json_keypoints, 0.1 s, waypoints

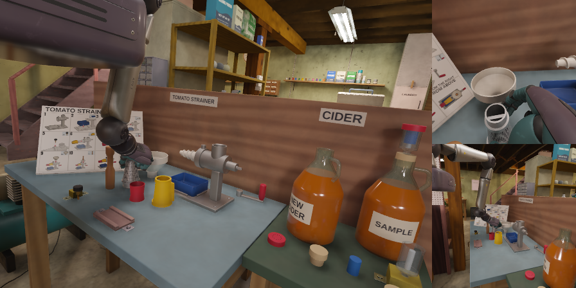R 455 323 844, 16 62 -76, 97 -26 0, 49, tips 15 15 124, 24 79 126, 6 79 125, -10 40 66, -21 39 59. Camera -37 -335 1110, 82 53 -21, 56 -82 9
{"arm": {"points": [434.9, 248.3, 935.4, 421.3, 332.1, 843.8, 487.9, 314.5, 843.8], "thumb": [15.3, 15.1, 124.2], "index": [24.0, 78.9, 125.6], "middle": [6.3, 79.1, 125.4], "ring": [-9.8, 39.6, 66.2], "little": [-21.2, 39.5, 59.0]}}

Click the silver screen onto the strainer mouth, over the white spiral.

{"arm": {"points": [436.9, 252.3, 931.3, 422.4, 335.9, 839.9, 488.2, 318.7, 839.0], "thumb": [15.4, 14.7, 124.3], "index": [24.0, 78.8, 125.7], "middle": [6.3, 78.3, 124.9], "ring": [-9.9, 40.5, 65.9], "little": [-21.3, 39.5, 58.8]}}
